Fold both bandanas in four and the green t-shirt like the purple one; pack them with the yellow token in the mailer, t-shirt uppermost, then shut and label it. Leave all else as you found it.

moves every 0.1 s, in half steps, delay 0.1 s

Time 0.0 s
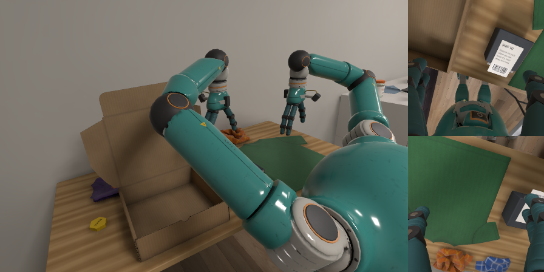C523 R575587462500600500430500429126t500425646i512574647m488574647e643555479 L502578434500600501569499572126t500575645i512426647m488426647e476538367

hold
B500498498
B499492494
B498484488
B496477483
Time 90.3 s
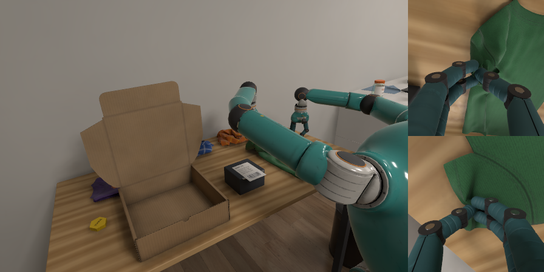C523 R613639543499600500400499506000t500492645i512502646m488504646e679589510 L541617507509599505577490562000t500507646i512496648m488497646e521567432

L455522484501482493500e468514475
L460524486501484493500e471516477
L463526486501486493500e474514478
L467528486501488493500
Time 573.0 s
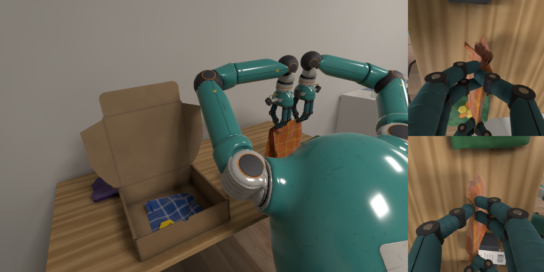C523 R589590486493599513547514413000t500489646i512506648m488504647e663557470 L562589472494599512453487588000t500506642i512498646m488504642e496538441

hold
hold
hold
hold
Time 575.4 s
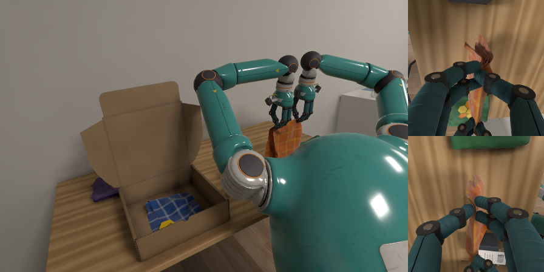C523 R589590486493599513547514413000t500489645i512506648m488504647e663557470 L562589472494599512453487588000t500506642i512498646m488504642e496538441

hold
hold
hold
hold
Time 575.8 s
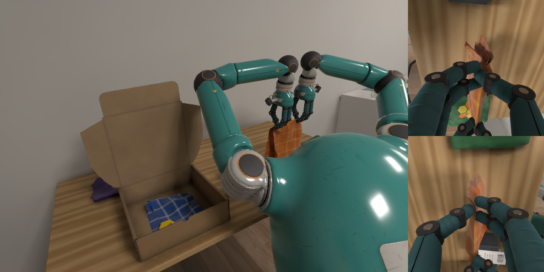C523 R589590486493599513547514413000t500489645i512506648m488504647e663557470 L562589472494599512453487588000t500506642i512498646m488504642e496538441

hold
hold
hold
hold
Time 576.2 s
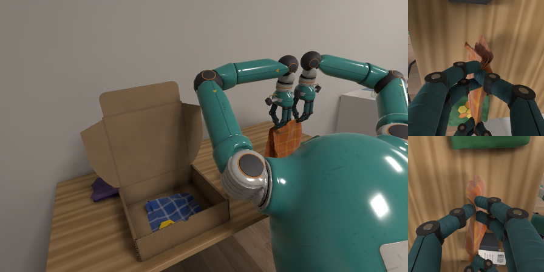C523 R589590486493599513547514413000t500489645i512506648m488505647e663557470 L562589472494599512453487588000t500506642i512498646m488504642e496538441

hold
hold
hold
hold
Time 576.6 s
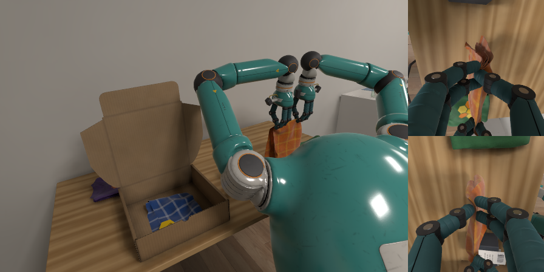C523 R589590486493599513547514413000t500489645i512506648m488505647e663557470 L562589472494599512453487588000t500506642i512498646m488504642e496538441

hold
hold
hold
hold
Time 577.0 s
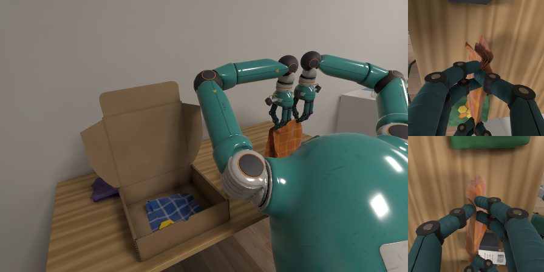C523 R589590486493599513547514413000t500489645i512506648m488505647e663557470 L562589472494599512453487588000t500506642i512498646m488504642e496538441

hold
hold
hold
hold
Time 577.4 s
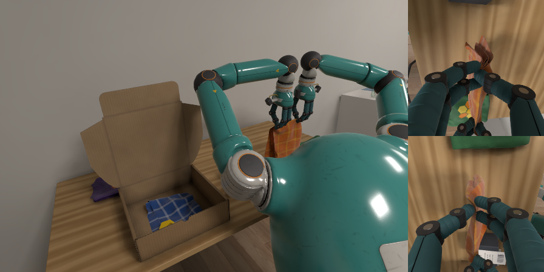C523 R589590486493599513547514413000t500489645i512506648m488505647e663557470 L562589472494599512453487588000t500506642i512498646m488504642e496538441

hold
hold
hold
hold
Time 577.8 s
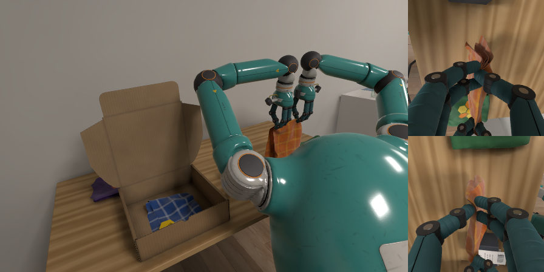C523 R589590486493599513547514413000t500489645i512506648m488505648e663557470 L562589472494599512453487588000t500506642i512498646m488504642e496538441

hold
hold
hold
hold
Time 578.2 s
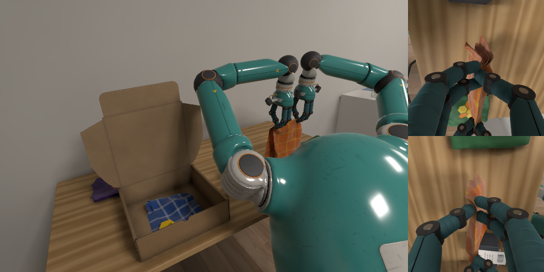C523 R589590486493599513547514413000t500490645i512506648m488505648e663557470 L562589472494599512453487588000t500506642i512498646m488504642e496538441

hold
hold
hold
hold
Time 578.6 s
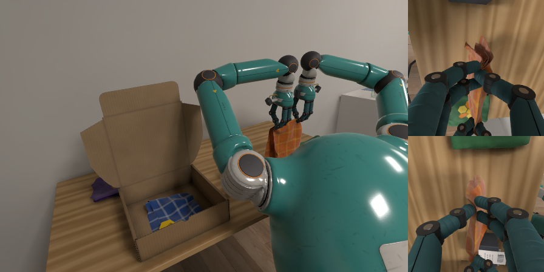C523 R589590486493599513547514413000t500490645i512506648m488505648e663557470 L562589472494599512453487588000t500506642i512498646m488504642e496538441

hold
hold
hold
hold
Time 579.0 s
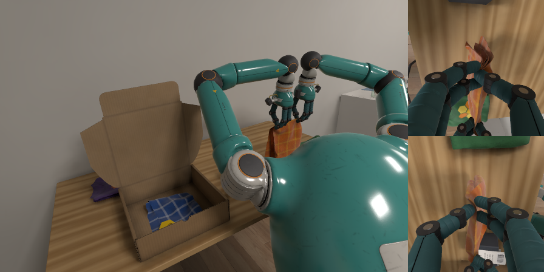C523 R589590486493599513547514413000t500490645i512506648m488505648e663557470 L562589472494599512453487588000t500506642i512498646m488504642e496538441

hold
hold
hold
hold
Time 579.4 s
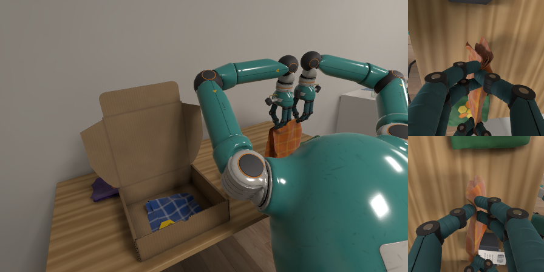C523 R589590486493599513547514413000t500490645i512506648m488505648e663557470 L562589472494599512453487588000t500506642i512498646m488504642e496538441

hold
hold
hold
hold
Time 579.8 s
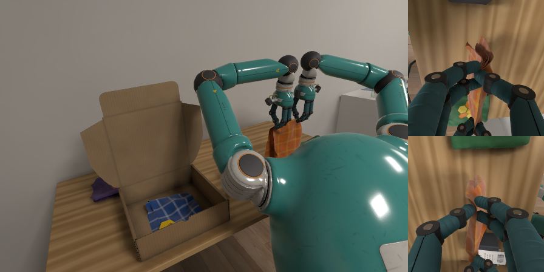C523 R589590486493599513547514413000t500490645i512506648m488505648e663557470 L562589472494599512453487588000t500506642i512498646m488504642e496538441

hold
hold
hold
hold
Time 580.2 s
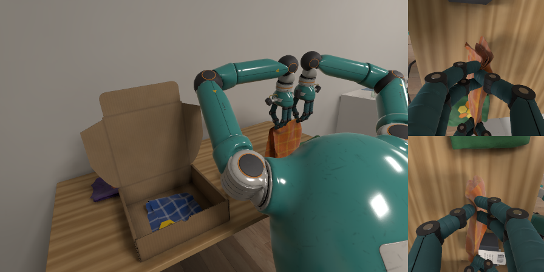C523 R589590486493599513547514413000t500490645i512506648m488505648e663557470 L562589472494599512453487588000t500506642i512498646m488504642e496538441

hold
hold
hold
hold
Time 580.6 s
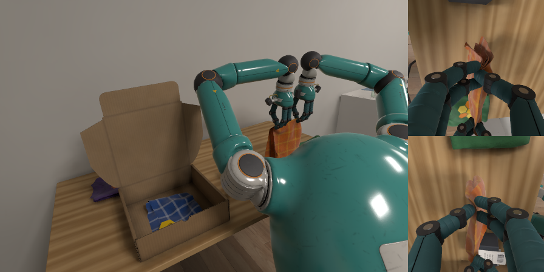C523 R589590486493599513547514413000t500490645i512506648m488505648e663557470 L562589472494599512453487588000t500506642i512498646m488504642e496538441

hold
hold
hold
hold
hold
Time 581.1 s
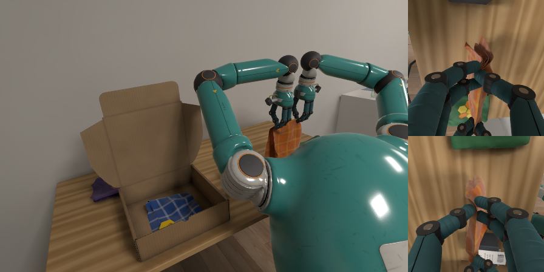C523 R589590486493599513547514413000t500490645i512506648m488505648e663557470 L562589472494599512453487588000t500506642i512498646m488504642e496538441

hold
hold
hold
hold
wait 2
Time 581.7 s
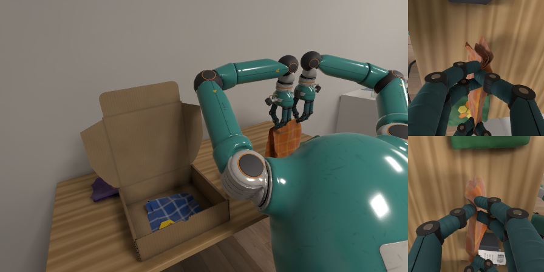C523 R589590486493599513547514413000t500490645i512506648m488505648e663557470 L562589472494599512453487588000t500506642i512498646m488504642e496538441

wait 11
R500494500500502500500 L498496501
R499488498 L497490499501502502500
R494480494501504502500 L495482498
R492474493501504502500 L491474496503504501500
